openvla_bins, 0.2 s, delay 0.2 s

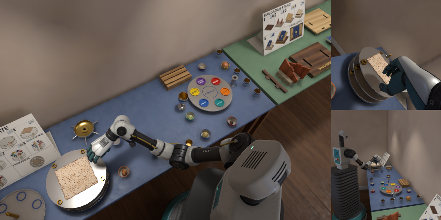R -329 238 1165, -40 62 68, -57 41 -71, 28, tips 15 24 124, 21 66 125, 4 67 125, -12 68 122, -28 70 109. Base. Camera 1268, 2 -53 -85

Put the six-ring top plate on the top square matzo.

148 112 149 154 119 114 47 128 130 127 128 127 128 128 128 128 128 128 128 128 128 128 128 128 128
